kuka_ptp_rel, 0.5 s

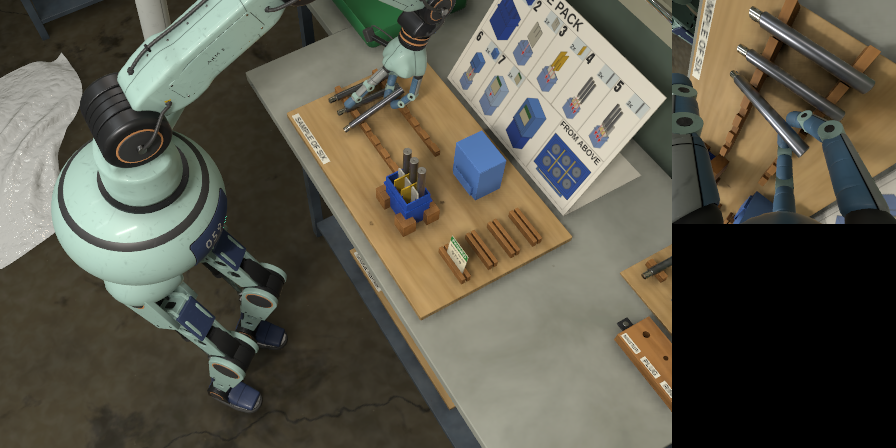R joints -49 50 81 -5 64 5, 309 390 859, -23 -25 -94, 63 70 -34, 70, tips 0 -104 135, 11 5 148, -11 7 147. Torso joints 286. Base. Camera 619 -594 2067, -22 47 -86, 94 34 -6

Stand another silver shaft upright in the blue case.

PTP_REL {A1 -0.36, A2 -2.71, A3 0.19, A4 0.09, A5 3.61, A6 0.20}
GRIP(42.2)
SET_thumb({thumb_x 0.0, thumb_y 45.8, thumb_z 12.1})
SET_index({index_x -0.8, index_y 0.6, index_z -1.5})
SET_middle({middle_x -1.2, middle_y 0.4, middle_z 0.1})
